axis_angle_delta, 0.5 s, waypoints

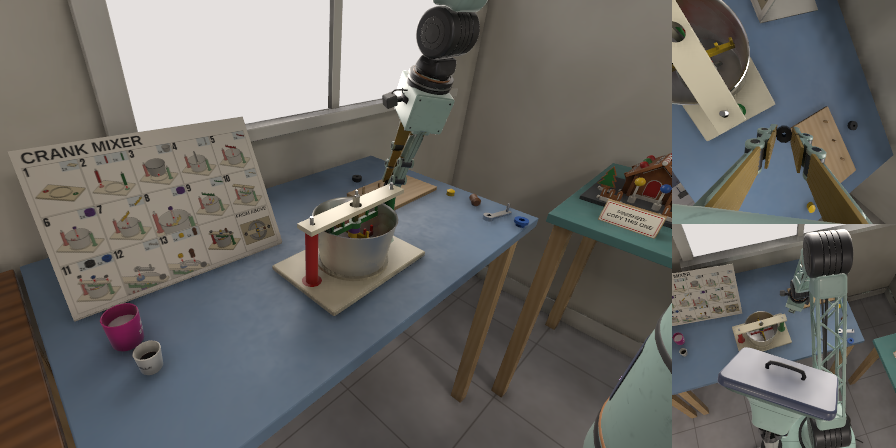R 690 124 127, 28 5 -96, 93 -29 25, 29. Base. Camera -10 607 488, 78 -37 -51, -41 -91 3

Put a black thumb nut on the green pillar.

position: -1.4 1.1 2.6; rotation: -0.24 0.11 0.96 29.4; gripper: 1.9
base: 0.0 0.0 0.0
